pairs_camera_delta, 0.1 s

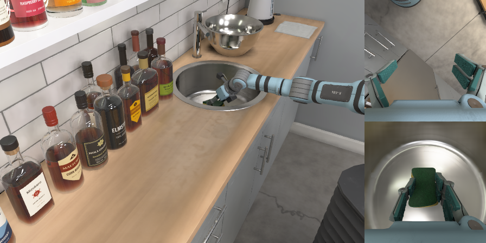R 146 -92 1493, -38 32 87, 80 -36 48, 44. L 190 468 624, 0 80 60, 26 58 -77, 120. Camera 1601, 0 -80 -60

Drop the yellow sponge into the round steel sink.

R: position x=+0 y=+14 z=+11 grip=-1 | L: position x=+0 y=+14 z=+10
